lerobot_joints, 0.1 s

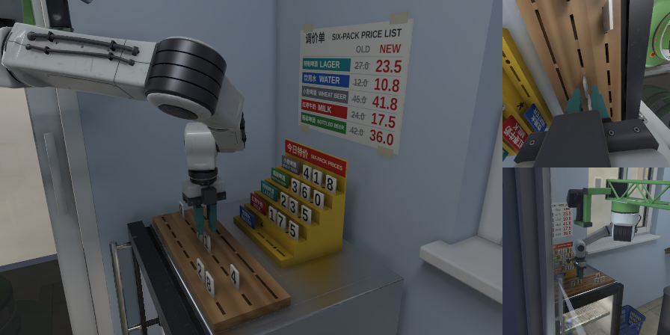R joints 46 86 -119 108 -103 64 -27, 703 38 82, 0 0 -100, -100 -6 0, 21. Torso joints 578. Base. Camera 490 -752 492, 37 88 -30, 92 -40 -1
{"j1.pos": 45.8, "j2.pos": 86.4, "j3.pos": -118.8, "j4.pos": 108.0, "j5.pos": -103.3, "j6.pos": 63.9, "j7.pos": -27.2, "grip.pos": 22, "t1.pos": 578.1, "forward.pos": 0.0, "left.pos": 0.0, "turn_left.pos": 0.0}

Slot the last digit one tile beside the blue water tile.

{"j1.pos": 45.4, "j2.pos": 85.2, "j3.pos": -119.7, "j4.pos": 106.8, "j5.pos": -104.3, "j6.pos": 63.3, "j7.pos": -27.4, "grip.pos": 22, "t1.pos": 578.0, "forward.pos": 0.1, "left.pos": 0.1, "turn_left.pos": 0.0}
